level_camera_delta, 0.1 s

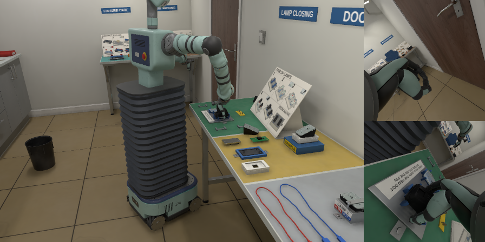R 208 627 1584, 15 99 3, -21 0 98, 66, tips 12 0 104, 17 78 105, 3 79 105. L 46 533 2365, 24 94 24, -12 27 -96, 0, tips 15 -32 90, 17 -42 91, 6 -37 57. Base. Camera 652, -2 38 92, 100 4 0

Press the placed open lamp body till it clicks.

R500500500500500500499t500499500i500500500m500499500 L500500500t500499499i500502500m500500500 B500500500
